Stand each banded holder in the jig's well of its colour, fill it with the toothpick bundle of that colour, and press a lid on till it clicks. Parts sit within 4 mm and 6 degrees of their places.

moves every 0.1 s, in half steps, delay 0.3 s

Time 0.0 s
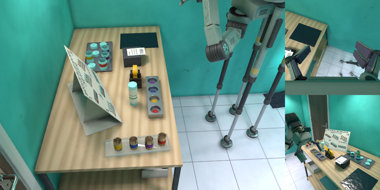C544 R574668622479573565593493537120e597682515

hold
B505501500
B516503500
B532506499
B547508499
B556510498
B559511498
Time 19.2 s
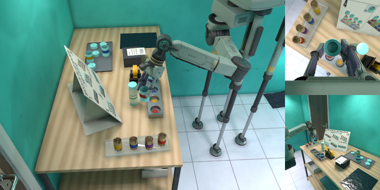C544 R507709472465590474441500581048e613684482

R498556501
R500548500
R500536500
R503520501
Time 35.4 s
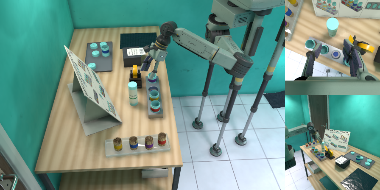C544 R509706507460590481456500590064e612678483

R422502590500516500500
R426504590500516500500
R427506592501516502500
R432508592501516502500
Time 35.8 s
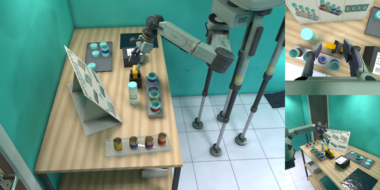C544 R492706525459590485466500594064e590673486

R432510596501516502500
R438512595500514500500e416504551
R440516599500516500500
R441518598500516500500
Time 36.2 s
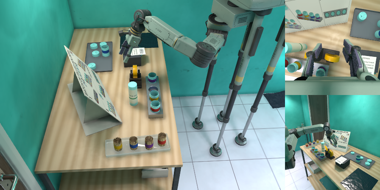C544 R477707544458590490477500597064e571671494

R443520597501516502500
R446520603501516502500
R449524604501516502500
R451522600501514502500
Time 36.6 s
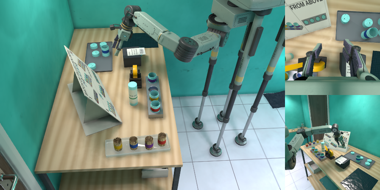C544 R464710563458591494487500599064e553671505

R450524603500516500500
R450524603500516500500
R451526600501516502500
R460532582501512502500
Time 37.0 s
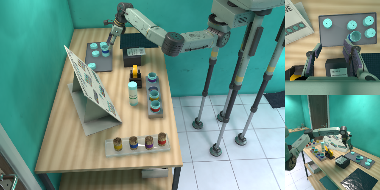C544 R452715584457590499498500600064e539673519

R471538559501508502500
R483538533501506502500
R493534512
R498520501
